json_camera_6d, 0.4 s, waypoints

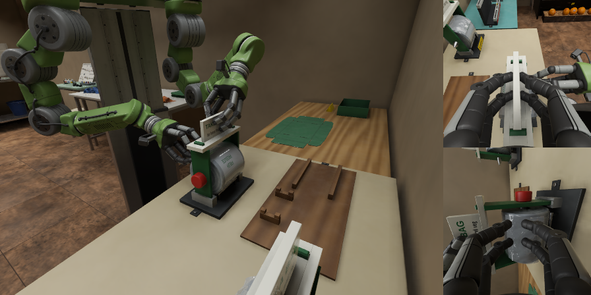R -77 15 624, 79 50 -34, -25 79 56, 14, tips 18 -16 146, 18 15 146, -18 15 147, -18 -15 147. L -15 -66 580, -38 89 -26, -81 -18 56, 3, tips 19 8 146, 18 -11 146, -18 -9 145, -18 10 145. Base. Camera 400, -4 -91 -41
{"right": {"position": [-0.077, 0.015, 0.624], "rotation": [-0.553, 0.361, -0.751, -0.252, 0.787, 0.563], "gripper": 0.014, "thumb": [0.018, -0.016, 0.146], "index": [0.018, 0.015, 0.146], "middle": [-0.018, 0.015, 0.147], "ring": [-0.018, -0.015, 0.147]}, "left": {"position": [-0.015, -0.066, 0.580], "rotation": [-0.452, -0.422, -0.786, -0.809, -0.177, 0.560], "gripper": 0.003, "thumb": [0.019, 0.008, 0.146], "index": [0.018, -0.011, 0.146], "middle": [-0.018, -0.009, 0.145], "ring": [-0.018, 0.010, 0.145]}, "base": [0.000, 0.000, 0.000]}

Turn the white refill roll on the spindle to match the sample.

{"right": {"position": [-0.081, 0.000, 0.620], "rotation": [-0.554, 0.360, -0.750, -0.252, 0.786, 0.564], "gripper": 0.014, "thumb": [0.018, -0.015, 0.147], "index": [0.018, 0.015, 0.147], "middle": [-0.018, 0.015, 0.147], "ring": [-0.018, -0.015, 0.147]}, "left": {"position": [-0.014, -0.055, 0.586], "rotation": [-0.449, -0.410, -0.794, -0.809, -0.190, 0.556], "gripper": 0.000, "thumb": [0.019, -0.022, 0.127], "index": [0.018, 0.030, 0.118], "middle": [-0.018, 0.029, 0.119], "ring": [-0.018, -0.027, 0.120]}, "base": [0.000, 0.000, 0.001]}
